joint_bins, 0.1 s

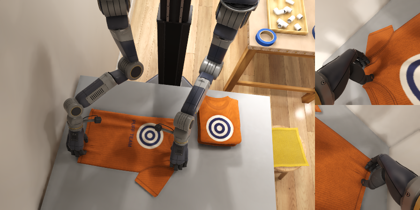R joints -15 23 58 75 7 -61 -48, 520 -352 796, 1 0 -100, 100 0 1, 37, tips 15 20 125, 21 72 126, 4 73 125, -13 73 121, -27 76 109. L joints -20 13 0 78 -14 -56 24, 522 76 796, 0 -1 -100, -100 0 0, 38, tips 15 -20 124, 21 -73 126, 4 -72 125, -13 -72 121, -28 -74 109. Torso joints 654. Base. Camera 716 38 1890, -38 -6 -92, -13 99 -1

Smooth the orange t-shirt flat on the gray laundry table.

128 128 128 128 128 128 128 70 128 129 128 128 127 128 128 127 128 128 127 128 128 127 128 128 127 128 129 128 128 128 76 128 127 128 128 129 128 128 129 128 128 129 128 128 129 128 128 128 128 128
